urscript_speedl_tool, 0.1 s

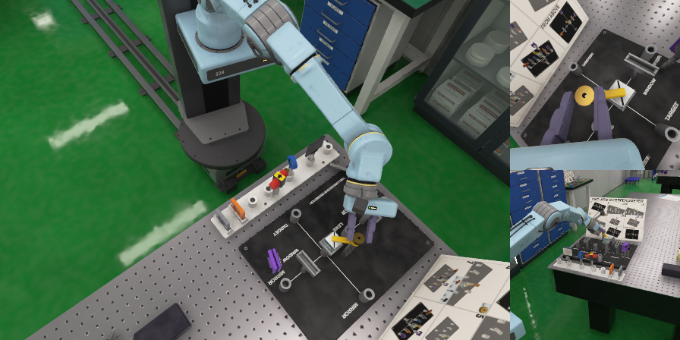R 240 727 257, -10 62 -78, -99 0 12, 29. Camera 860, 3 87 50, 100 -3 0

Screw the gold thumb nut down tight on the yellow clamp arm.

speedl(in_tool([0.010, 0.036, 0.009, 0.00, 0.00, 0.00]), a=5)
rq_move(153)
